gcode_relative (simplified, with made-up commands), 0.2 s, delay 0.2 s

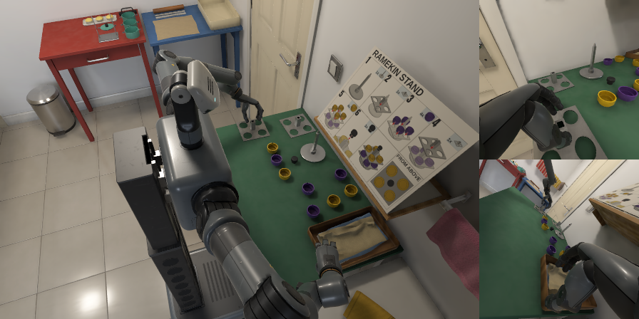R 377 -293 125, 21 18 -96, 39 89 25, 58, tips 17 10 124, 27 84 125, 6 84 124, -16 84 121. L 407 489 74, -2 -50 -87, -100 3 0, 44, tips 17 -16 124, 26 -77 125, 6 -77 125, -15 -78 121. Base. Camera 5 -607 1148, 18 62 -77, 95 -30 -1

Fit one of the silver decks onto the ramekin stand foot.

T1 G91 G1 X0.0 Y0.0 Z0.0 A0.0 B0.0 C0.0 S58.0
T2 G91 G1 X0.5 Y-0.6 Z-5.8 A0.0 B0.0 C0.0 S40.9
T2 M100 (thumb) 0.1 1.3 0.0
T2 M100 (index) -0.1 1.0 0.0
